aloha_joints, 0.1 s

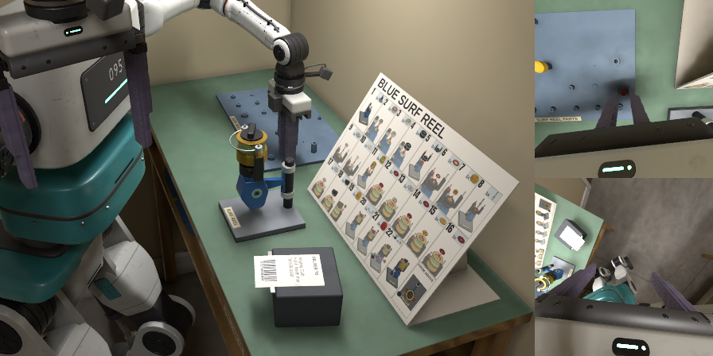R joints 164 61 -110 116 143 -115 100, 243 -278 405, 0 0 -100, -63 -78 0, 128. L joints 86 79 -100 117 83 -78 75, 368 375 29, 0 0 -100, 59 -81 0, 25. Torso joints 319. Base. Camera 552 -786 757, -16 81 -56, 98 20 1
[1.498, 1.382, -1.746, 2.044, 1.442, -1.360, 1.311, 0.19, 2.865, 1.066, -1.922, 2.017, 2.492, -2.009, 1.740, 1.00, 0.319, 0.000, 0.000, 0.000]

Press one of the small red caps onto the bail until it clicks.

[1.486, 1.380, -1.751, 2.039, 1.432, -1.345, 1.312, 0.19, 2.865, 1.066, -1.922, 2.018, 2.492, -2.009, 1.740, 1.00, 0.319, 0.000, 0.000, 0.000]
